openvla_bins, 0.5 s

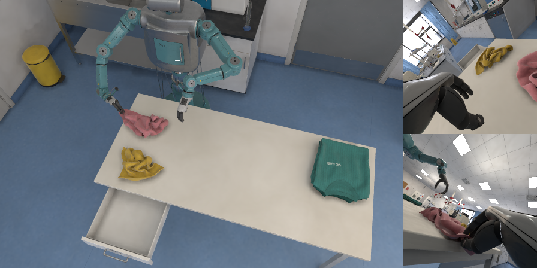R -529 -152 2264, 64 74 19, 18 9 -98, 5, tips 15 36 124, 21 57 125, 4 55 125. L -108 -114 2012, 3 52 85, 34 -81 48, 50, tips 15 -14 124, 21 -79 126, 4 -79 125. Base. Camera 2678, -3 -52 -85

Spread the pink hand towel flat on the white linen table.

127 128 129 128 128 128 0 128 133 128 128 122 128 128 123 128 128 128 128 128 128 128 132 128 128 128 128 128 128 128 128 128 128 128 128
